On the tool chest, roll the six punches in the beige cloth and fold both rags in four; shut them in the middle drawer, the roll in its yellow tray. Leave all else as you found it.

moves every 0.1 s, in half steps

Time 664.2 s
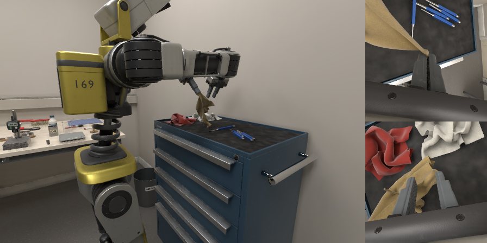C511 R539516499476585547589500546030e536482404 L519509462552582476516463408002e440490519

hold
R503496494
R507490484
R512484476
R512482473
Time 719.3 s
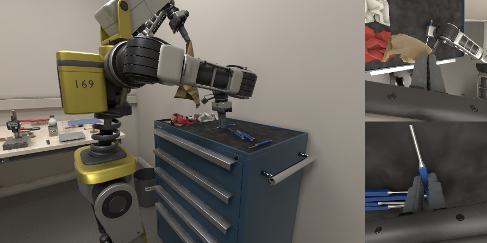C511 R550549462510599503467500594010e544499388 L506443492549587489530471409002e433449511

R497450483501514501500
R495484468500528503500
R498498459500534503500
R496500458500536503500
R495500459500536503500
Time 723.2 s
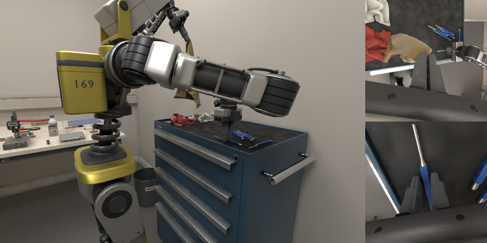C511 R544554418499600500583501556016e549505347 L506443492549587489530471409002e433449511

R500446500
R500442500
R500456500
R499478501
hold
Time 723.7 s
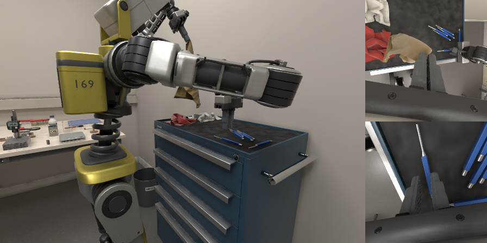C511 R544542418500600500583500556016e550500348 L506443492549587489530471409002e433449511

hold
hold
R497478506510506501519 L508500497500486500500
R493452513520514502500 L518502495500474500500
R492440514526516502500 L522502491500470500500
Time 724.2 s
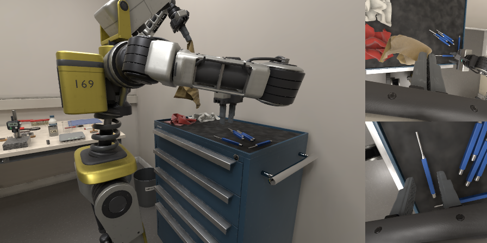C511 R543535420499600510586496551035e550499346 L509443491550587495541471414002e434448510

R492444517526516502500 L523502494500468500500
R489452526527516504500 L521502495501468499500
R485460536528516505500 L521502495501470499500
R482464539528518505500 L521500493500470500500
R482464538528518505500 L521502493500468500500
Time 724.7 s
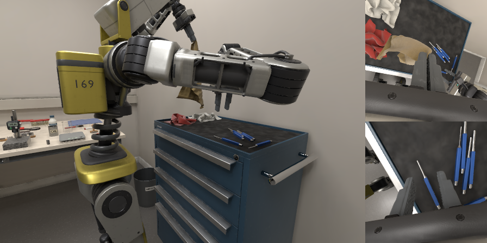C511 R539523429499594535593488534035e550497343 L515443489549587510564471429002e438444506

R484464537528518505500e500496494 L520502494500468500500
R484464537527518504500 L520502494500470500500
R484464537527518504500 L520502494500470500500e508474474
R482464539528516505500 L520502494500470500500e505468472
R482464538530516504500 L518500493500470500500e511476472
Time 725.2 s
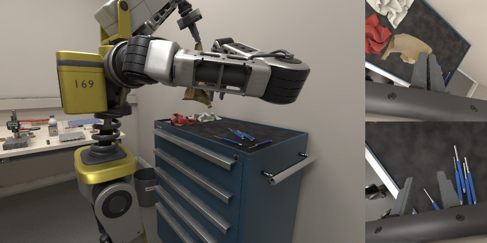C511 R535513439503582558598486515035e550497343 L520444488544587523582472451002e441438500

R484462537530518504500 L520502494499470499500
R485462536528518505500 L520502494500468500500
R485462536527518504500 L518502493501468499500e521480464
R485462536527518504500 L518502493501470499500e515478462
R485460536530518504500 L517500494500470500500e521482461
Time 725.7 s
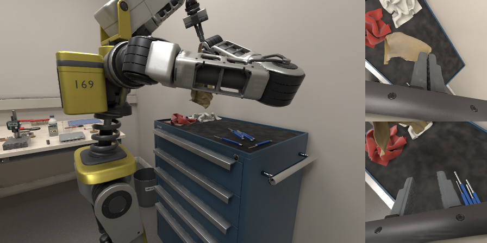C511 R531503449512564576599488494035e550499347 L525445486536586535593471476002e447433491

R485460536530516504500 L518500493500470500500e528488463
R486462534527516504500 L518504493500470500500e526488459
R485462536527518504500 L518502493500468500500e526488453
R485462536530518504500 L518500493500468500500e530494451
R485462533530518504500 L518502493500470500500
